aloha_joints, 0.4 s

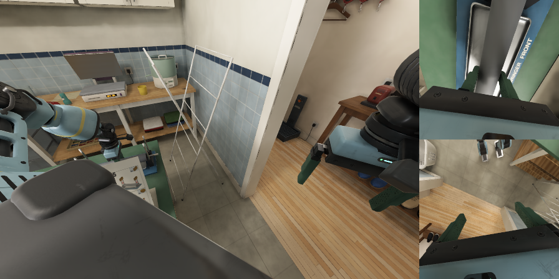R joints 101 29 -62 116 -76 114 -90, 347 -116 1193, 0 0 -100, 0 100 0, 110. L joints -40 113 -6 76 -49 42 -65, 325 666 882, -1 1 -100, -68 -73 0, 44. Torso joints 506. Base. Head 27 40. Camera 105 39 1441, 68 35 -64, 45 -89 0
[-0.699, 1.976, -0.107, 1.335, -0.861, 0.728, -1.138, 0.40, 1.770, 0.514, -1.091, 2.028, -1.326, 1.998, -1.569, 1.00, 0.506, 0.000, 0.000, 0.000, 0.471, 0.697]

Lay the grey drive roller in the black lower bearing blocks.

[-0.701, 1.973, -0.107, 1.333, -0.862, 0.726, -1.140, 0.50, 1.769, 0.514, -1.091, 2.028, -1.326, 1.997, -1.570, 1.00, 0.506, 0.000, 0.000, 0.000, 0.471, 0.697]
